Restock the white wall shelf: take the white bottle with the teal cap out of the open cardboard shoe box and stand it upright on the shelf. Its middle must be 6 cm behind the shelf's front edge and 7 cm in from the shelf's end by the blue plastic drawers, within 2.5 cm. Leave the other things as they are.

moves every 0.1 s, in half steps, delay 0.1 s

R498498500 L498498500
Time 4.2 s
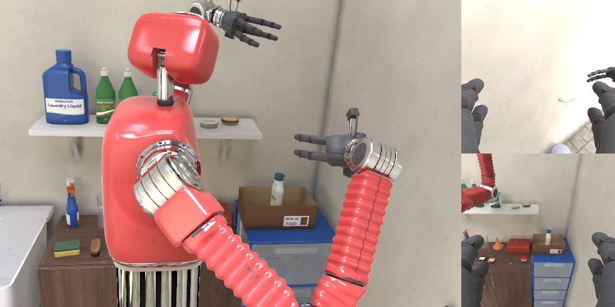C520 R564580492487521597599496515126t518426647i518574647m482574647r482426647e543633395 L531528592588523458455507411126t518574647i518426647m482426647r482574647e458589642

L505504505496502501500t500496500i500504500m500504500r500496500
L514514512491502505500t500493500i500508500m500508500r500492500
L531532525482504510500t500490500i500510500m500510500r500490500
L547548539472506514500t500492500i500505500m500505500r500495500
L563564552463508519500t500494502i500510503m500510503r500490503
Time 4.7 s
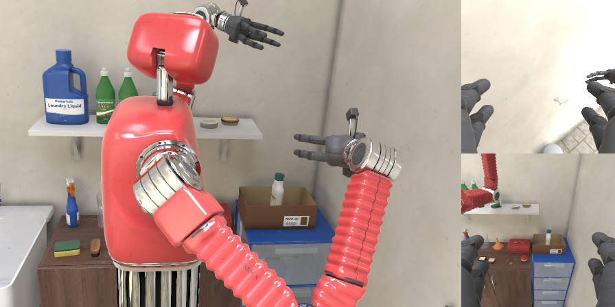C520 R564580492487521597599496515126t518426647i518574647m482574647r482426647e543633395 L536534597585523453453493412112t518564647i518436647m482436647r482564647e463597641

L574578559458506524500t500504500i500501500m500501500r500499500
L578584560458504528500t500502499i500503499m500503499r500497499
L578586560459502531500t500499498i500500498m500500498
L574584559461498533500t500495499
L576588561463492535500t500490501i500512501m500512501r500488501
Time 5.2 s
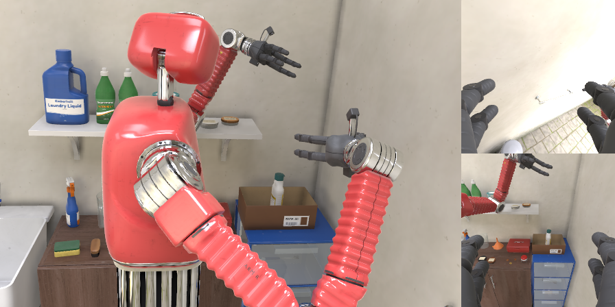C520 R564580492487521597599496514126t518426647i518574647m482574647r482426647e543633395 L556557612577523441457450425106t518562646i518440647m482440647r482560647e469612638

L574586561466486538500t500498500i500499500m500499500r500501500
L570588559470484538500i500498500m500498500r500502500
L565588556474478541500
L557584551480474542500
L550580548484470542500
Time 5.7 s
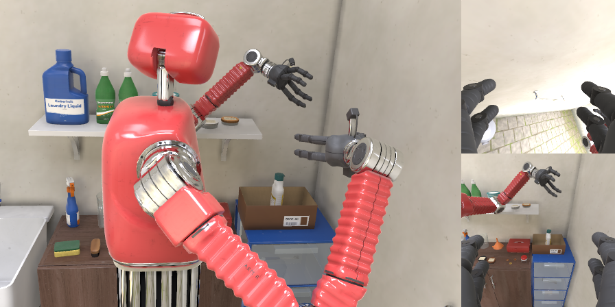C520 R565580492487521597599496514126t518426647i518574647m482574647r482426647e543633395 L574580627576535445491422438104t518560646i518440647m482440647r482560647e469611639

L542576544488468541500
L535572539492464539500
L527568536497462538500
L519568533501462538500
L512568530503460539500
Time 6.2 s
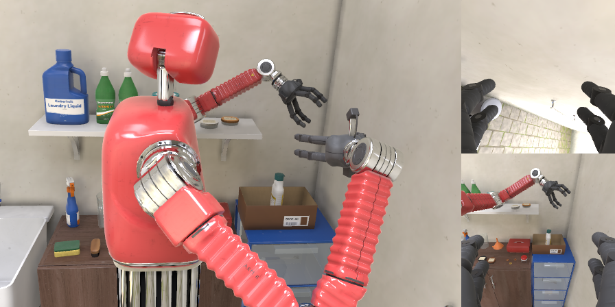C520 R564580492487521597599496514126t518426647i518574647m482574647r482426647e543633395 L583601638573559466537423448104t518560646i518440647m482440647r482560647e469603640

L506568527505460537500
L502568527507460535500
L498568528509460534500
L492570527513460534500
L488572527516460533500
